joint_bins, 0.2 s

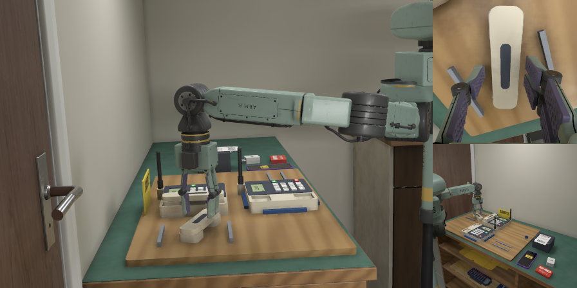R joints -62 100 86 81 81 96 93, 773 206 72, 0 0 -100, -92 38 0, 53. Torso joints 595. Base. Camera 745 1412 436, -1 -98 -18, -100 2 -5

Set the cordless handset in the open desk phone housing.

127 125 131 130 131 124 127 113 128 128 128 128
